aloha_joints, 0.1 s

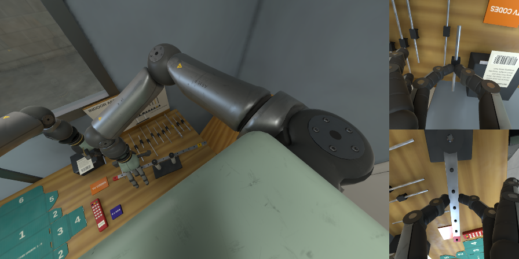R joints 93 -5 -119 91 -60 5 17, 425 74 114, -5 1 -100, -98 21 5, 9, tips 0 -15 144, 23 85 143, 0 12 145, -23 78 145. L joints 87 27 -110 71 -67 7 46, 614 198 123, -1 -6 -100, -1 100 -6, 0, tips 0 9 144, 23 -78 145, 0 -7 147, -23 -78 145. Torso joints 828. Base. Camera 114 -40 761, 43 -32 -84, -59 -81 0
[1.519, 0.469, -1.921, 1.239, -1.163, 0.115, 0.801, 0.00, 0.000, 0.009, 0.144, 0.023, -0.078, 0.145, 0.000, -0.007, 0.147, -0.023, -0.078, 0.145, 1.616, -0.089, -2.081, 1.580, -1.043, 0.083, 0.305, 0.07, 0.000, -0.015, 0.144, 0.023, 0.085, 0.143, 0.000, 0.012, 0.145, -0.023, 0.078, 0.145, 0.828, 0.000, 0.000, 0.000]

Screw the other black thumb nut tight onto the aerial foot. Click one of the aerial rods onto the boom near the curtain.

[1.519, 0.470, -1.921, 1.241, -1.163, 0.114, 0.802, 0.00, 0.000, -0.010, 0.134, 0.023, -0.078, 0.145, 0.000, 0.020, 0.130, -0.023, -0.078, 0.144, 1.621, -0.104, -2.083, 1.607, -1.041, 0.075, 0.274, 0.00, 0.000, 0.008, 0.132, 0.023, 0.088, 0.140, 0.000, -0.022, 0.125, -0.023, 0.077, 0.145, 0.828, 0.000, 0.000, 0.000]
